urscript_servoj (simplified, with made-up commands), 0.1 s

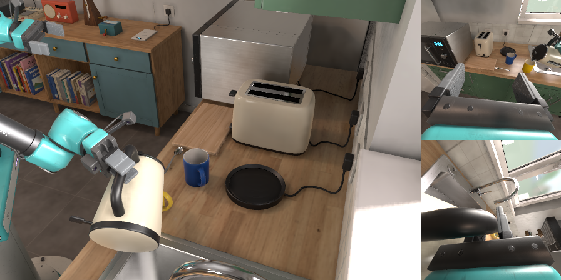R joints 19 10 126 -137 64 -117, 556 -540 274, 54 -83 -14, -10 -23 97, 23. L joints -45 -7 129 61 -26 99, 416 44 370, 88 -44 -16, -46 -86 -20, 94. Camera 552 -1151 787, 24 77 -60, 95 -31 -1
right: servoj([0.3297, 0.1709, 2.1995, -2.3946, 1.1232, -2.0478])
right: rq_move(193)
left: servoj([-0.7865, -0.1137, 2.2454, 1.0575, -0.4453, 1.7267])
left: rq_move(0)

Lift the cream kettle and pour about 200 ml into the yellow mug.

right: servoj([0.3121, 0.1729, 2.1933, -2.3843, 1.1442, -2.0904])
right: rq_move(255)
